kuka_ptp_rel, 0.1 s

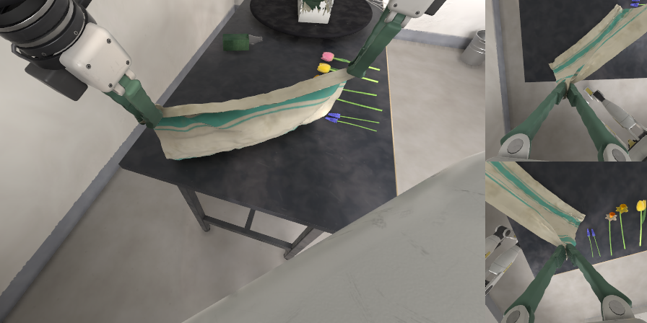R joints 6 118 50 129 -84 30 111, 429 -410 255, 13 5 -99, 62 -78 4, 2. L joints 152 14 -92 113 -71 17 139, 484 -8 255, 20 -23 -95, -83 -56 -4, 2. Torso joints 429. Camera 189 -32 505, 49 -25 -84, -45 -89 0

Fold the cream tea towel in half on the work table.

R: PTP_REL {A1 4.78, A2 1.05, A3 -3.08, A4 -0.49, A5 0.89, A6 2.32, A7 -0.80}
R: GRIP(0.0)
L: PTP_REL {A1 1.37, A2 0.60, A3 1.47, A4 0.25, A5 -0.14, A6 0.98, A7 0.55}
L: GRIP(0.0)
SET_torso({t1 1.7})
